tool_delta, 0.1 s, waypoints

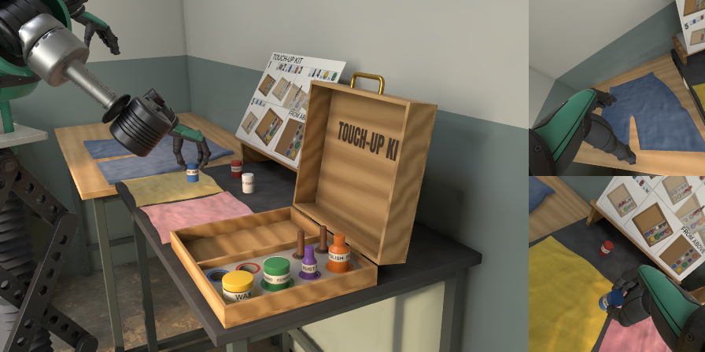R -222 423 1405, 1 100 1, 88 -2 48, 27, tips 15 26 124, 21 69 126, 4 68 125, -12 63 122, -28 65 109. L -538 126 1724, 0 100 0, -67 0 -74, 96, tips 15 12 123, 21 -106 124, 4 -106 125, -13 -107 122, -28 -104 102. Base. Camera 509, -1 31 95, 100 3 0

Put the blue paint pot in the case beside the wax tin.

R437486489500500512486t501514496i500491498m500496499r500501500l500501500 L501500500500500499500 B500500500
